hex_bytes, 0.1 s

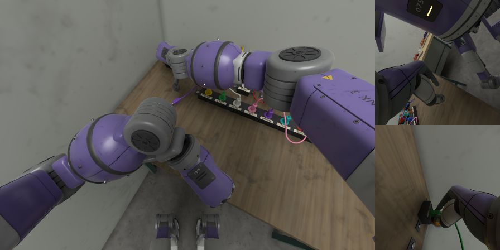R -61 439 557, 27 63 73, -88 -14 45, 0, tips 10 41 122, 15 62 125, 7 45 63, -10 43 55. L 68 387 50, 38 91 17, -55 8 83, 15, tips 15 -26 124, 15 -67 126, 6 -44 75, -10 -40 66. Base. Head 0 62. Camera 482, 0 88 47, 100 0 0

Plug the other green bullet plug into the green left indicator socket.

7DB8237D2800800800FED7F27D38267F482E82A800800800800800800800800800800800800D9A800800800800800800800800800800800800800800800800800
